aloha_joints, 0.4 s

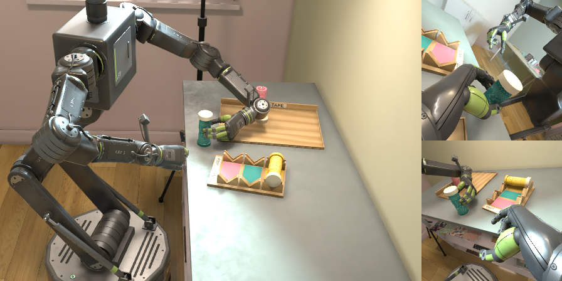R joints 93 77 -135 132 44 -3 75, 303 -139 94, -23 68 -70, 95 32 0, 43, tips 15 7 125, 15 86 125, 6 44 74, -10 40 66, -22 39 60. L joints 60 23 -88 46 147 -101 -40, 369 97 68, -96 -13 -27, -13 99 0, 36, tips 15 -20 124, 24 -71 126, 6 -71 125, -9 -40 59, -21 -39 54. Torso joints 411. Base. Camera 646 -1458 1081, -14 82 -56, 98 20 5
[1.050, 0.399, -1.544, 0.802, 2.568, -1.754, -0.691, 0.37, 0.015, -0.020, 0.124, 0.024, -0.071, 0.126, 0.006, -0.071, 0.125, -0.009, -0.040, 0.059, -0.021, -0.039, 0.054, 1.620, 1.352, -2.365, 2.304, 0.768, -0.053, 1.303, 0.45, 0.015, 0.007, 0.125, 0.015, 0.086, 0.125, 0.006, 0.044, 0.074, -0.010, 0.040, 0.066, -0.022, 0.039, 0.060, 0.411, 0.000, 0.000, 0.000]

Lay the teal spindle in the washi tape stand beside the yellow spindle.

[1.100, 0.495, -1.499, 1.005, 2.535, -1.629, -0.551, 0.22, 0.016, -0.037, 0.121, 0.023, -0.062, 0.124, 0.006, -0.063, 0.123, -0.010, -0.040, 0.058, -0.021, -0.041, 0.052, 1.615, 1.353, -2.361, 2.304, 0.766, -0.053, 1.303, 0.45, 0.015, 0.006, 0.125, 0.015, 0.086, 0.125, 0.006, 0.044, 0.075, -0.010, 0.040, 0.066, -0.022, 0.039, 0.060, 0.411, 0.000, 0.000, 0.000]
